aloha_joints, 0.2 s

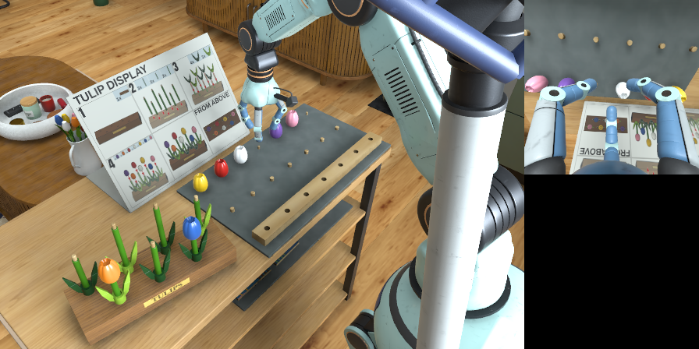R joints 13 29 92 3 50 -78, 499 -117 121, -1 0 -100, 44 90 0, 50, tips 0 -33 147, 29 17 147, -28 16 147. Torso joints 216. Base. Camera -118 590 833, 48 -55 -68, -76 -65 0
[0.222, 0.500, 1.607, 0.047, 0.869, -1.368, 0.35, 0.000, -0.033, 0.147, 0.029, 0.017, 0.147, -0.028, 0.016, 0.147, 0.216, 0.000, 0.000, 0.000]

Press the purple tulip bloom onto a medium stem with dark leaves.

[0.295, 0.586, 1.495, 0.056, 0.891, -1.523, 0.35, 0.000, -0.033, 0.147, 0.029, 0.017, 0.147, -0.028, 0.017, 0.147, 0.216, 0.000, 0.000, 0.000]
